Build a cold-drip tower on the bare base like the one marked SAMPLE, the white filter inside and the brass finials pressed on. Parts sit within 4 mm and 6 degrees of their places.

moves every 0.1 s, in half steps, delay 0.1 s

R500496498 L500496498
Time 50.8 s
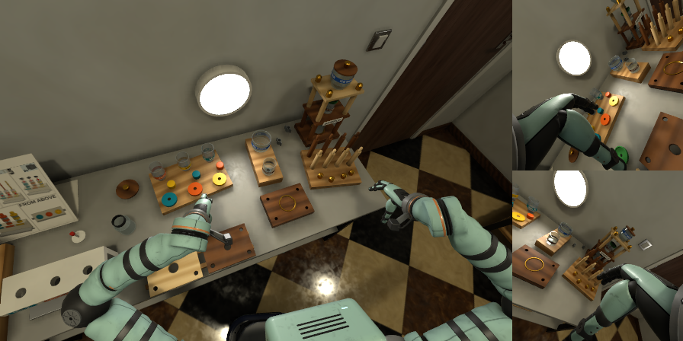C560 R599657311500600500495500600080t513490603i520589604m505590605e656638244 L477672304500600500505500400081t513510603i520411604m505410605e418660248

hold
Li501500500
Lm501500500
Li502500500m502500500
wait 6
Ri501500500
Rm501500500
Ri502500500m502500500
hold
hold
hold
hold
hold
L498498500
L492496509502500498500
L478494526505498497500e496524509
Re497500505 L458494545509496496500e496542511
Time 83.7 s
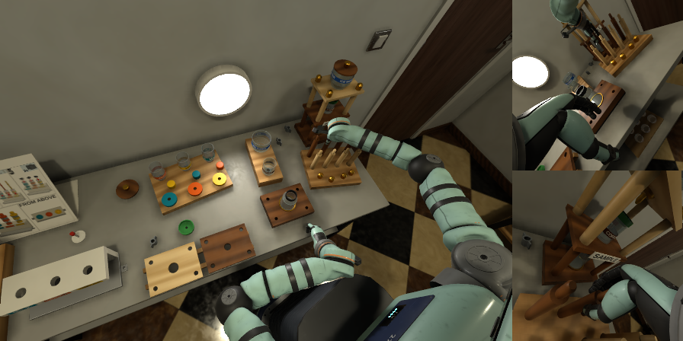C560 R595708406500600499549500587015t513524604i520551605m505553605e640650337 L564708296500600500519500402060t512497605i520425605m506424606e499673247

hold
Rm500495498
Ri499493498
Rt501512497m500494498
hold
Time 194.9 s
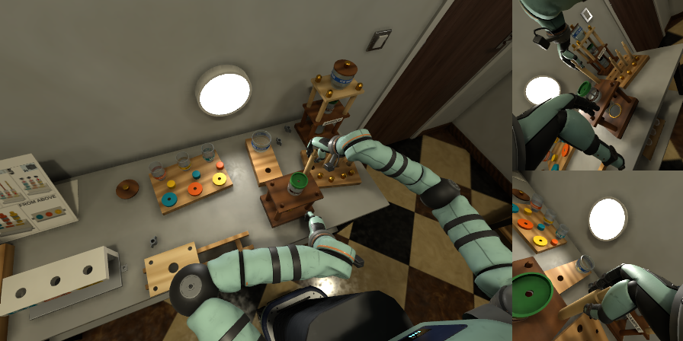C560 R561671358500600500449500586014t512524604i520551606m505552604e641649316 L553676294500600500502500400077t513506605i520416605m505415605e480632254

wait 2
Rt502511497i499492497m500496499
Rt501504499i500497499m500499499
Rt500499500i500501500m500501500
Rt500499500i500502500
Rt500499500i499502500m500502500
Rt500498500i499503500m500503500
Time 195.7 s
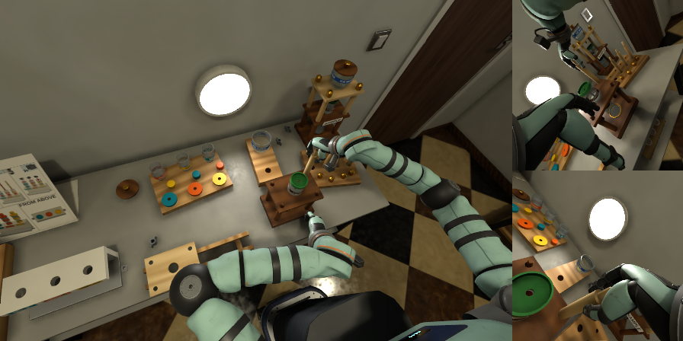C560 R561672358500600499449500586018t512522604i520553606m505553604e641649316 L553676294500600500502500400077t513506605i520416605m505415605e480632254

Rt500494500i500507500m500507500
Rt500490500i500512499m500510500
Rt500493500
Ri500506500m500505501
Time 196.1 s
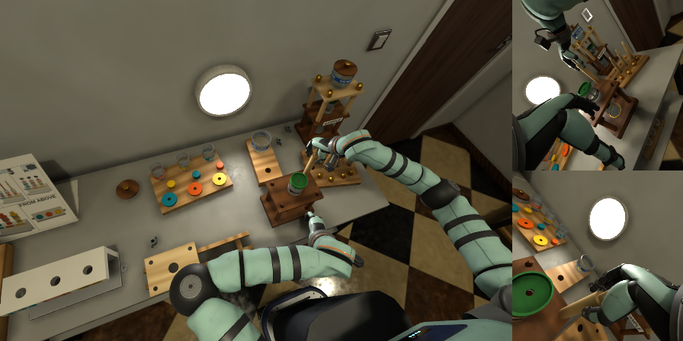C560 R561672358500600499449500586035t512514604i519563605m505562604e641649316 L553676294500600500502500400077t513506605i520416605m505415605e480632254

Rt501500500
hold
Rm501501500
hold
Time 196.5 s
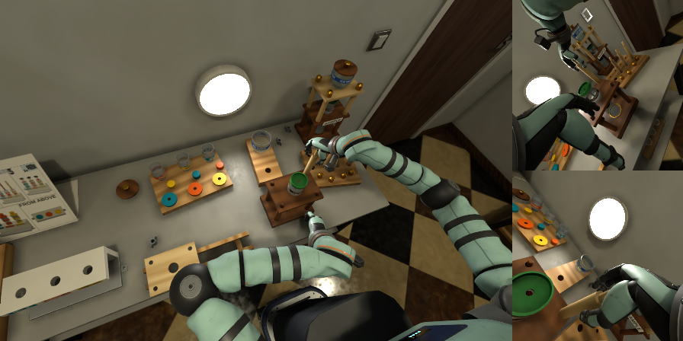C560 R561672358500600499449500586038t513514604i520565606m505564605e641649316 L553676294500600500502500400077t513506605i520416605m505415605e480632254

hold
hold
R501470498t500495500i500505499m500505500
R501442498
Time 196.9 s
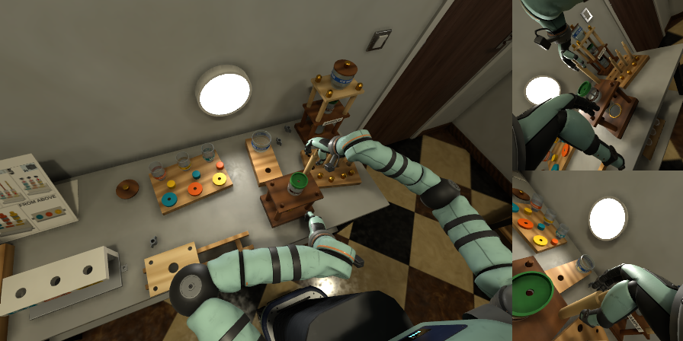C560 R561669358500600499449500586039t513514604i520566606m506566605e641648316 L553676294500600500502500400077t513506605i520416605m505415605e480632254

R502422497i500504500
R505420499
R531446513500506500500
R562482529500512500500
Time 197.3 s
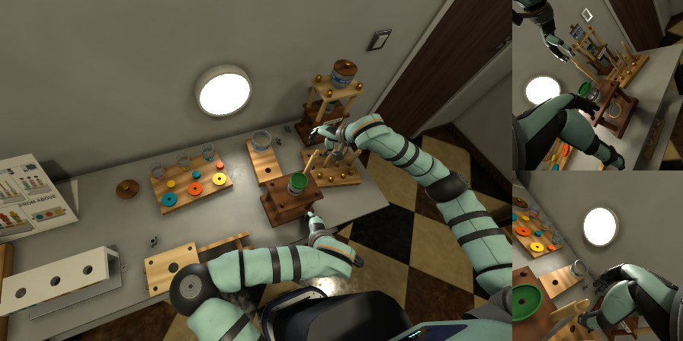C560 R566655361500600499452500587047t513510604i520570606m506570605e642639318 L553676294500600500502500400077t513506605i520416605m505415605e480632254

R578516538500516500500
R583538541500516500500
R583546541500516500500
R582548538501518498500
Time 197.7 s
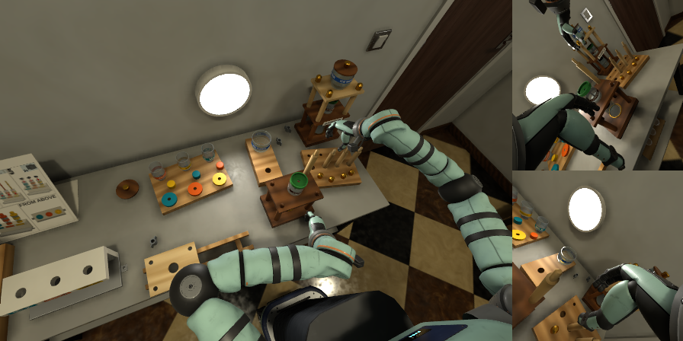C560 R582662369499600499461500592047t513510604i520570606m506570605e654643316 L553676294500600500502500400077t513506605i520416605m505415605e480632254

R580548537501518498500
R579548539500516500500
R581548540500516500500
R583548541503518499500
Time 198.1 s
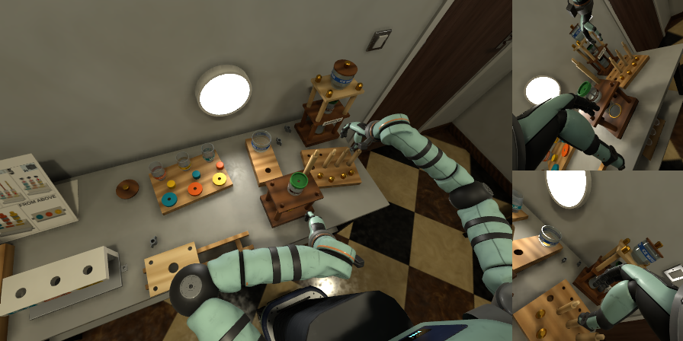C560 R600674378499600499474501596047t513510604i520570606m506570605e665648313 L553676294500600500502500400077t513506605i520416605m505415605e480632254

R581548540503518499500
R578546538500516500500
R564536530500512500500
R546524520501510498500
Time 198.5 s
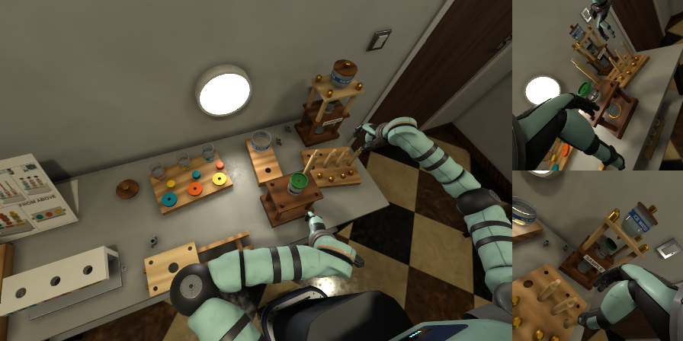C560 R616684387499600499485500599047t513510604i520570606m506570605e671652310 L553676294500600500502500400077t513506605i520416605m505415605e480632254

R525510509
hold
hold
R498496496
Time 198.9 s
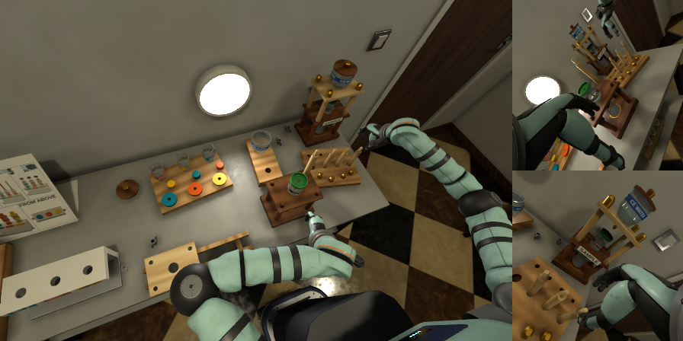C560 R620686389500600500487500599047t513510604i520570606m506570605e672652310 L553676294500600500502500400077t513506605i520416605m505415605e480632254

hold
hold
R498496496
R497496498
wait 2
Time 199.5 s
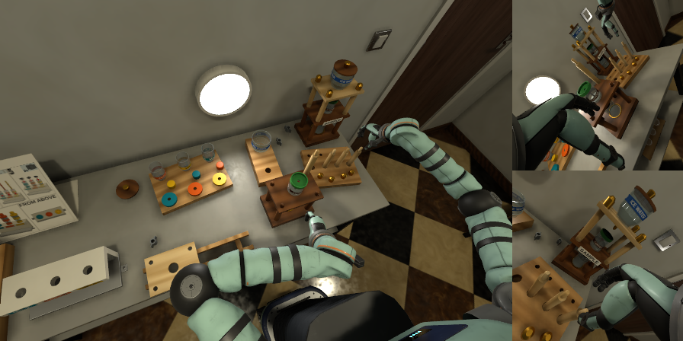C560 R619686389500600500487500599047t513510604i520570606m506570605e671652310 L553676294500600500502500400077t513506605i520416605m505415605e480632254

hold
B499497505
B495490518
R502498497 B491481536
B488473550
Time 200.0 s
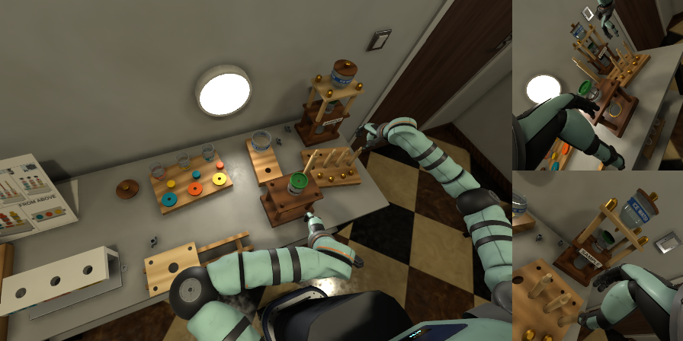C560 R612686390500600500482500598047t513510604i520570606m506570605e670652314 L552676291501600500508500400077t513506605i520416605m505415605e483631247

R509496497 B486469556
B486470556
B488474549
B491482534
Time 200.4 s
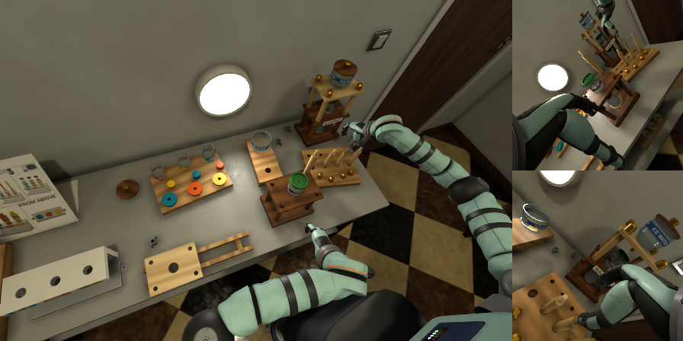C560 R600686390500600500467500594047t513510604i520570606m506570605e666652324 L555675283500600500522500403077t513506605i520416605m505415605e492632228

B496492515
hold
hold
hold
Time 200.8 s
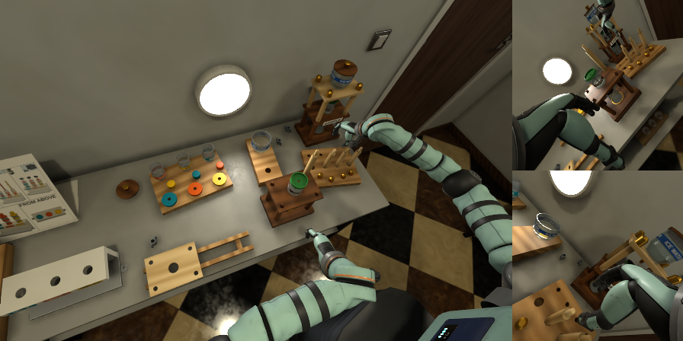C560 R595686390500600500463500593047t513510604i520570606m506570605e665652326 L554676282500600500527500404077t513506605i520416605m505415605e493632224

hold
hold
hold
hold
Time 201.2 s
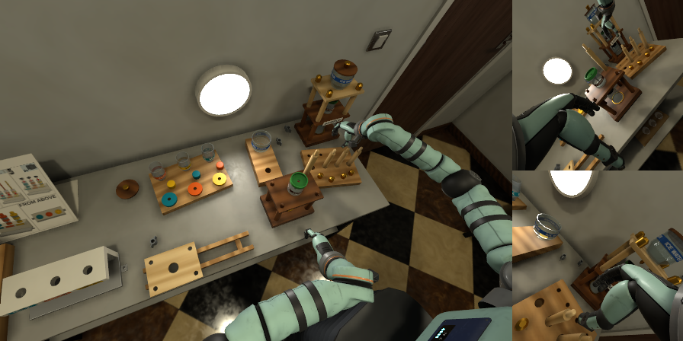C560 R596686390500600500463500593047t513510604i520570606m506570605e665652326 L555676282500600500527500404077t513506605i520416605m505415605e494631225

hold
hold
R503514497
R507534498
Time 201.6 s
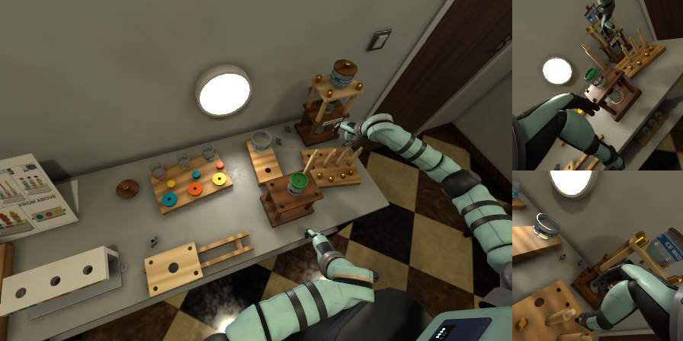C560 R595687390500600500463500593047t513510604i520570606m506570605e665653326 L554676282500600500527500404077t513506605i520416605m505415605e494632225

R507538498
R504532499501500499500
R503520497
R501510496
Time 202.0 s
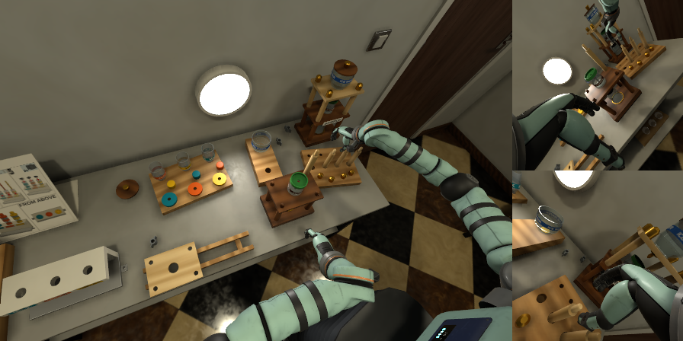C560 R597695390500600500463500593047t513510604i520570606m506570605e666656325 L555676282500600500527500404077t513506605i520416605m505415605e494632225

R500506497
R501502499
hold
hold
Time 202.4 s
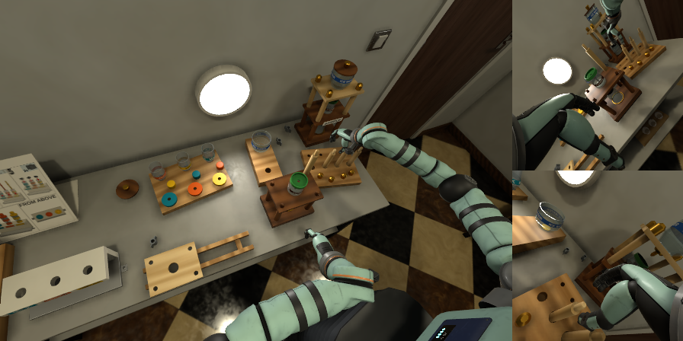C560 R597697390501600500463500593047t513510604i520570606m506570605e666657324 L555676282500600500527500404077t513506605i520416605m505415605e494632225

hold
R501520496t500506500i500496500m500495500
R503546494
R501558496i500495500m500495500
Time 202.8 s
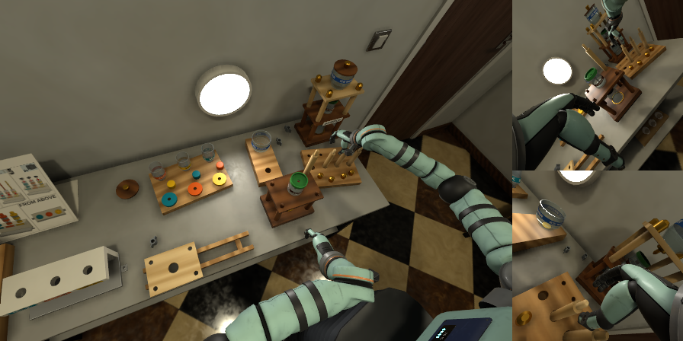C560 R597704390501600500463500593039t513514604i520566606m506566605e666659324 L555676282500600500527500404077t513506605i520416605m505415605e494632225

R501558496t500504500i500495500m500495500
R501546496t500504500i500494500m500495500
R500532497i500494500m500495500
R500516497t500503500i500494500m500495500
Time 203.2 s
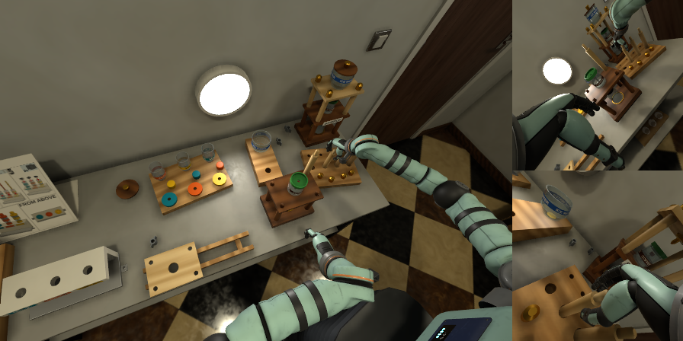C560 R597713390501600500463500593031t513517604i520561606m506561605e664664322 L555676282500600500527500404077t513506605i520416605m505415605e494632225

Rt500503500i500494500m500495500
Rt500503500i500494500m500495500
Rt500504500i500494500m500495500
Ri500497500m500496500
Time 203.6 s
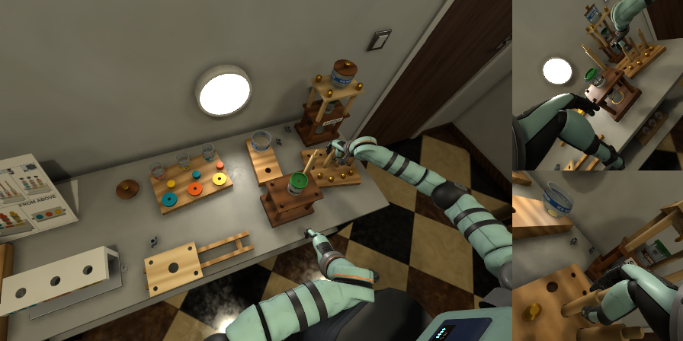C560 R597714390501600500463500593020t513521604i520553606m506554605e664664322 L555676282500600500527500404077t513506605i520416605m505415605e494632225

Rt500504500
Rt500504500
Rt500504499i500496499m500498499
Rt500509498i499493498m499494498
Rt501515495i499490496m499492496
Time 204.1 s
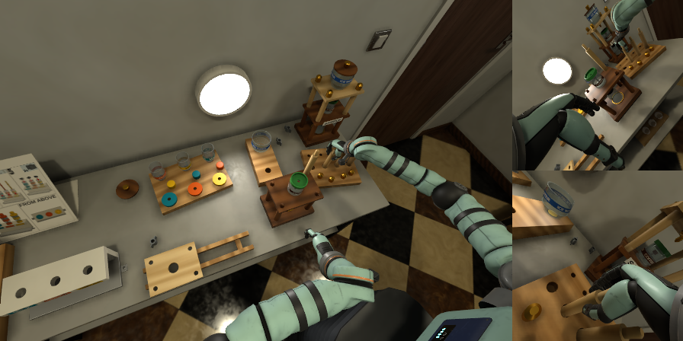C560 R597714390501600500463500593016t513523604i520552606m506553605e664664322 L555676282500600500527500404077t513506605i520416605m505415605e494632225

Ri499491497
Rt501516495m500492497
hold
hold
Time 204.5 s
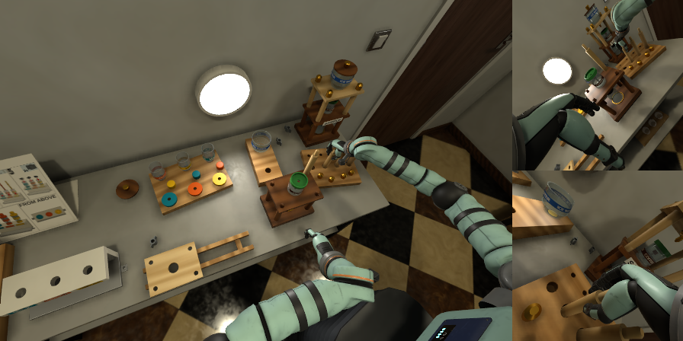C560 R597714390501600500463500593014t513524604i520550605m505552605e664664322 L555676282500600500527500404077t513506605i520416605m505415605e494632225

R500474497
R500450497
R499432496
R494420497
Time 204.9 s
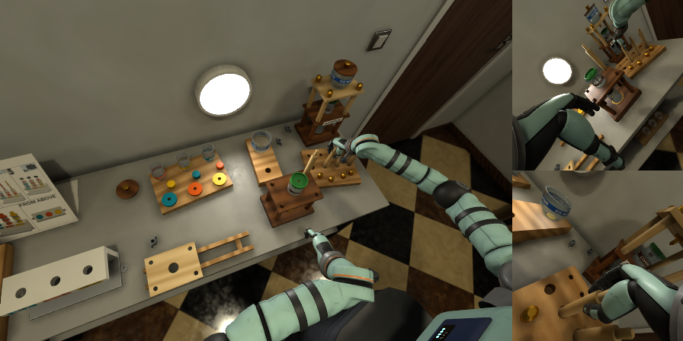C560 R597707390500600500463500593014t513524604i520550605m505552605e665661323 L555676282500600500527500404077t513506605i520416605m505415605e494632225

R476412496500498500500
R455408495500496500500
R432420493500494500500
R414438491500492500500
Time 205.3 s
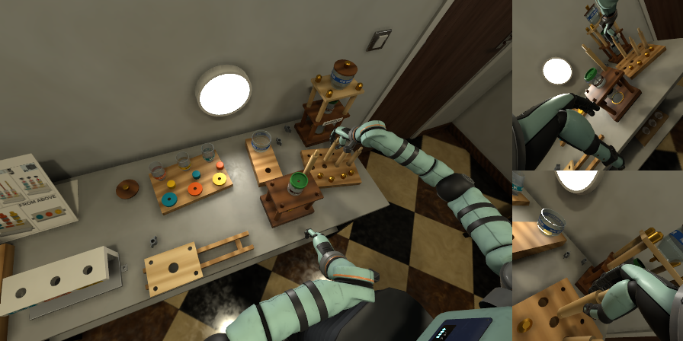C560 R590689389500600500462500592014t513524604i520550605m505552605e658654326 L555676282500600500527500404077t513506605i520416605m505415605e494632225

R405450492500490500500
R402456489500488500500
R403458479501488501500
R406456470501490501500
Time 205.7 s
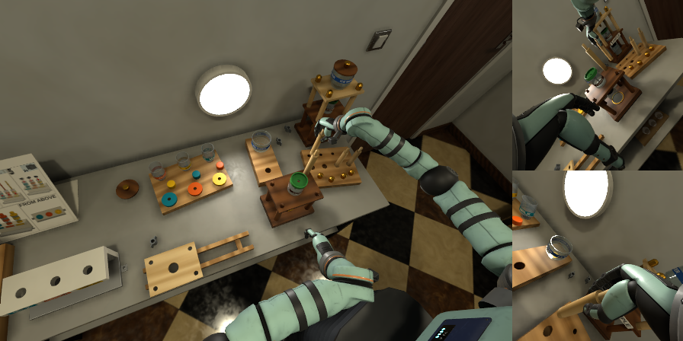C560 R569679388501600500454501589014t513524604i520550605m505552605e639647326 L554676282500600500527500404077t513506605i520416605m505415605e494631225

R412454459501490501500
R417454448501488501500
R427456437500488500500
R434456427500488500500e459476485
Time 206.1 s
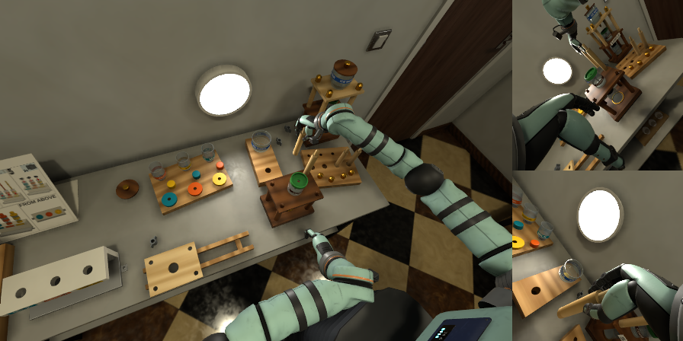C560 R547668376500600500446500584014t513524604i520550605m505552605e624641322 L554676282500600500527500404077t513506605i520416605m505415605e494631225

R444458420501488501500
R449458415501490501500
R453458410499490501500
R456466413499490501500
